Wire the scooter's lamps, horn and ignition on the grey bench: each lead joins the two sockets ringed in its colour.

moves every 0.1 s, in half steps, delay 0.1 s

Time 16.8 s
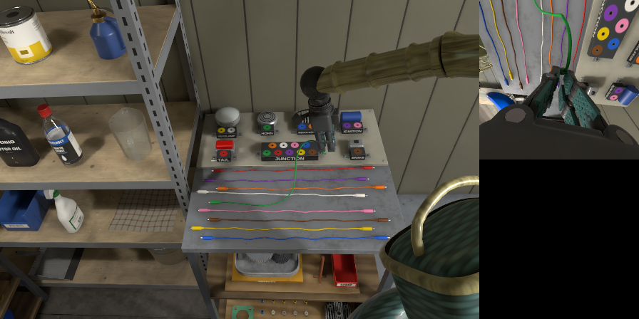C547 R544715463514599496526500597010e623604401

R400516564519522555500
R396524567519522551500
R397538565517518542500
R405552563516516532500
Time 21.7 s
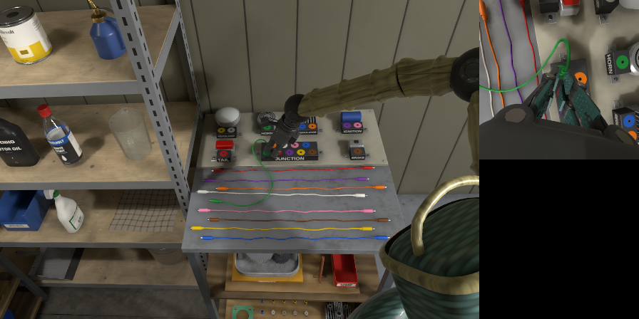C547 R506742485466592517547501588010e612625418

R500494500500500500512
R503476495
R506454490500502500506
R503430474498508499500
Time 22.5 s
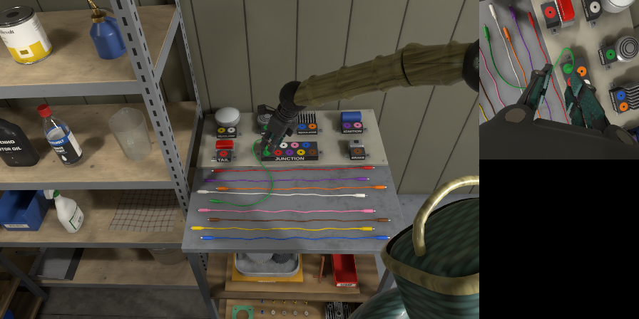C547 R504723475474594520565502576037e608610406

R465480461481568484505e386468438
R466484464479570488500e399488455
R466488466477570489500
R464492470473568491500
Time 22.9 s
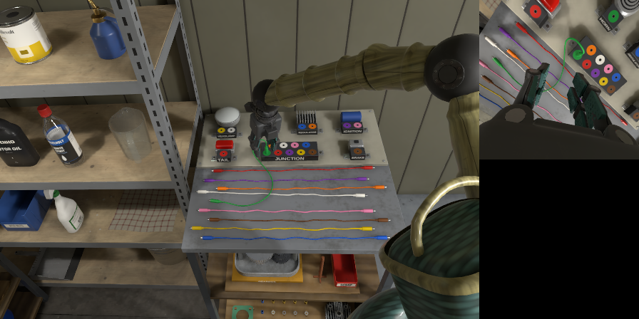C547 R497719467494599514594501533045e585602393

R464494474471566497500
R466496478469564501500
R469498482470564503500
R470502485470564508500e497526526
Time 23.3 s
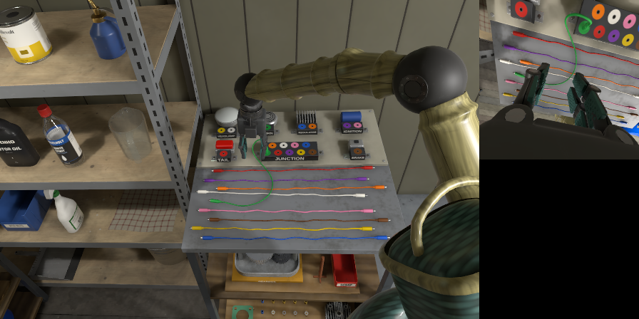C547 R489717461498600494599501483045e571606391

R469502482467564513500
R474502485468564519500
R476504486471562522500
R475506483472562528500
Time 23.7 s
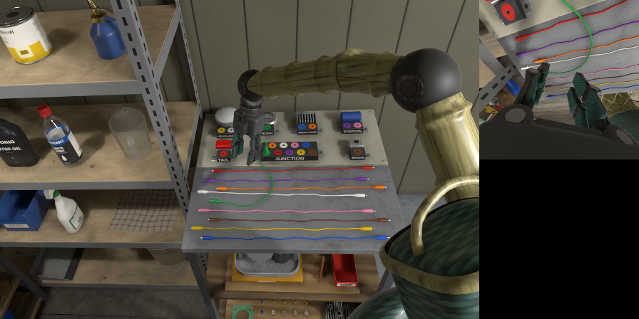C547 R483718458481595476579501438045e572610396

R477510484472562532500
R481512484476560537500
R485514482481558540500
R484518477485556545500
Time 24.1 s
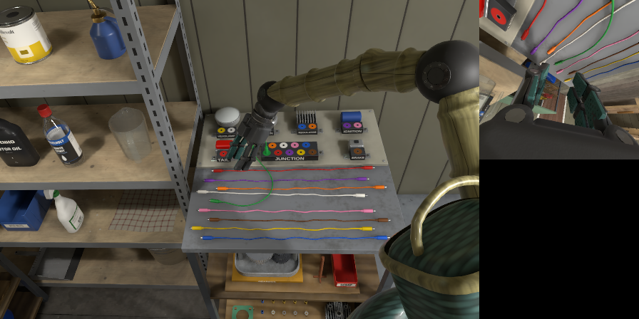C547 R478720454447581475542500409045e586611402

R484522477489554547500
R490522482494542538500
R495518485497528529500
R491514483500522523500
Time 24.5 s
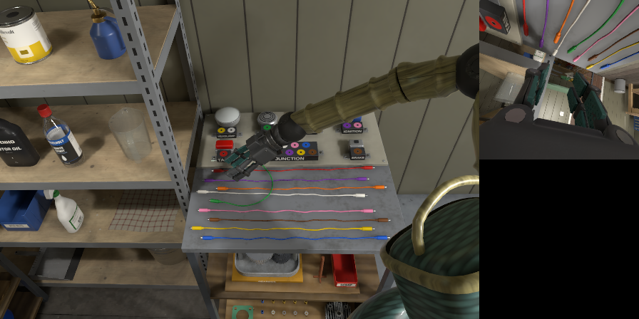C547 R474725450421560494508500400045e610620414

R492516486500522523500
R494520487501522522500
R493522489502518520500
R489522487504516521500e563662551
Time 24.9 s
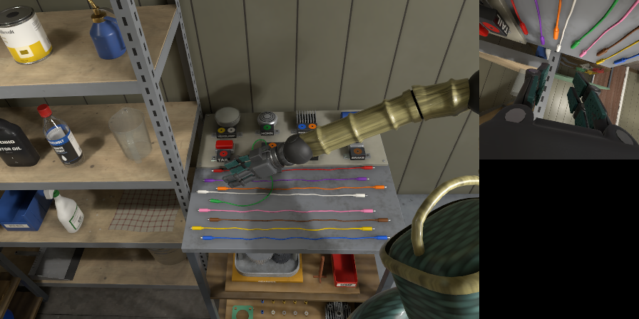C547 R472729446412547507492500400045e629644428

R490524485504516521500e544662540
R491524488503516518500
R485532486503514515500
R475550483502510513500
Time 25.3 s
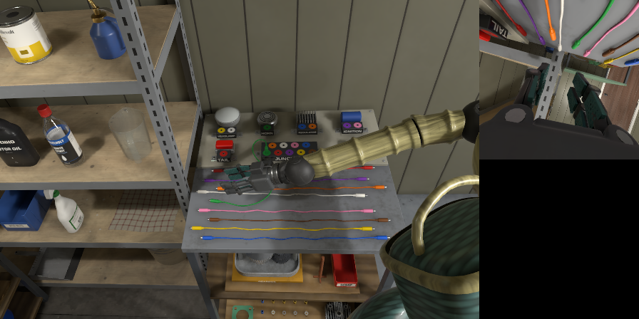C547 R470734443408535519480500402045e638676437

R475556488
R481544493502502504500
R489524496
R495510497
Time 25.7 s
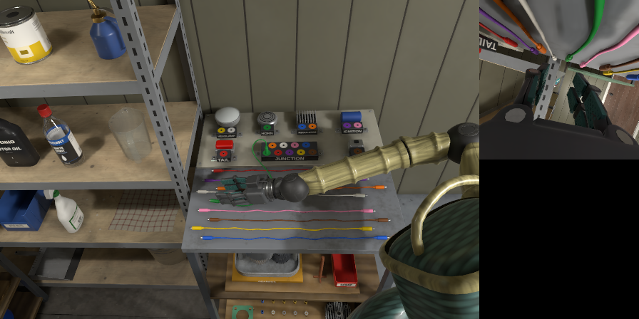C547 R465744441408531522476500403045e636698439

hold
hold
R500500500
R497502501500500500476
R494504499500498500500
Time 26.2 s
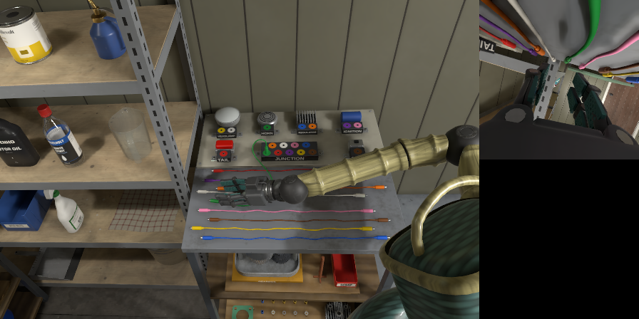C547 R465745441408531523476500403045e635700439

R489504498
R489504498
R491504499
R491504499500498500500
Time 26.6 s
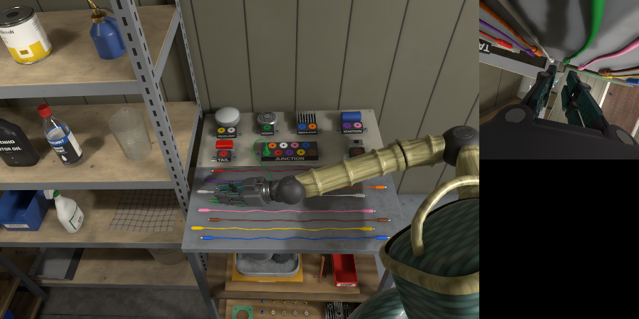C547 R463746441407531522477500403021e634700439

R488504500
R489506498500498500500
R490506497
R491506499500498500500
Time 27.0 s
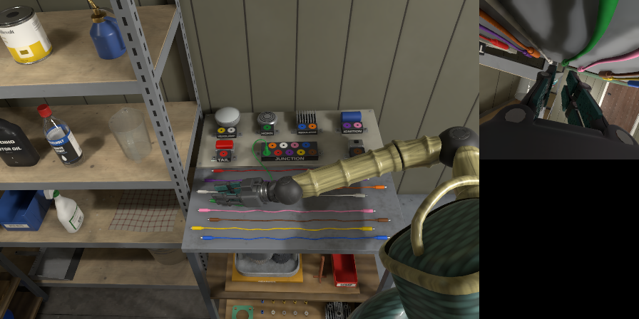C547 R461747441407531520479500402021e632701440

R491506499
R493508500
R496510500
R497510501
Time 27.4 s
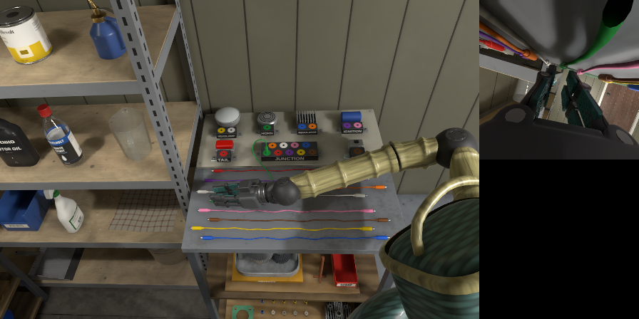C547 R459749441407531520479500402021e630703440

R497512501
R497512501
R497510501
R500500500
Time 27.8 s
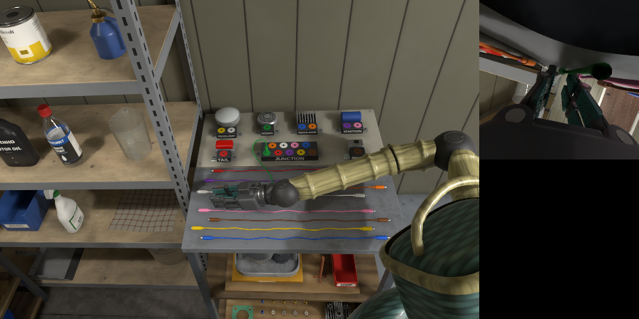C547 R459751441407530520479500402021e629705440

hold
hold
hold
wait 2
R500500500500500500479
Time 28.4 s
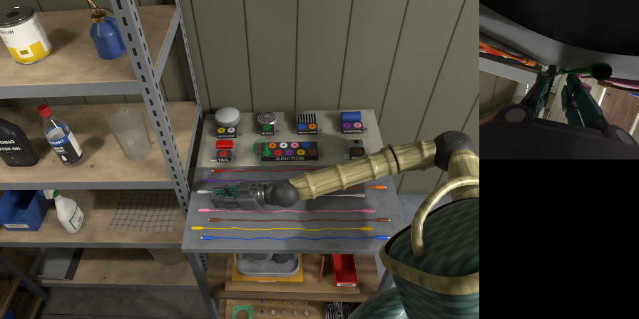C547 R459751441407531520479500402021e629705440

hold
hold
hold
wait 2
R502476501
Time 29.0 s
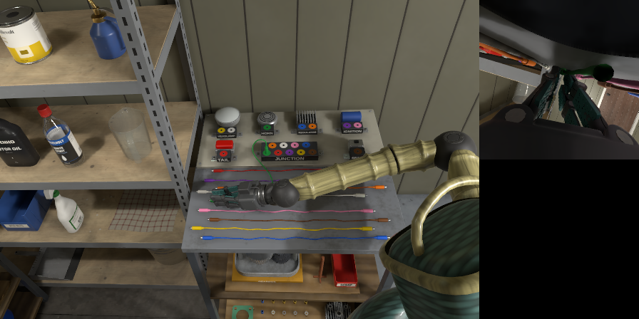C547 R459751441407531520479500402010e629705440

R507454504
R508440514499496495500
R506438525497494489500e493376496
R504438528496492486500e482348487
